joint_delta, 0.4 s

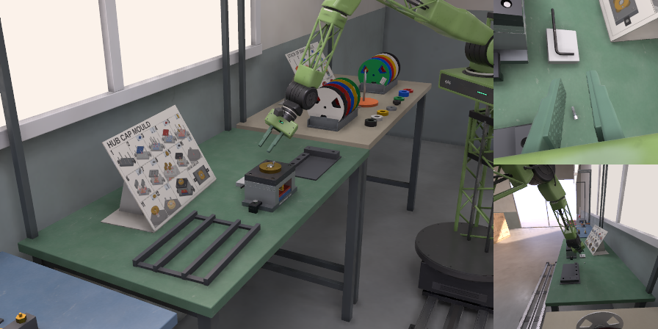R joints -3 60 96 -23 -22 -28, 1075 83 104, 69 18 -71, 64 -62 46, 26. Torso joints 816. Base. Camera 1748 1817 788, -31 -88 -37, -94 34 -2

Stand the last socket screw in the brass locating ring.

R525509507387447243500 B500500500
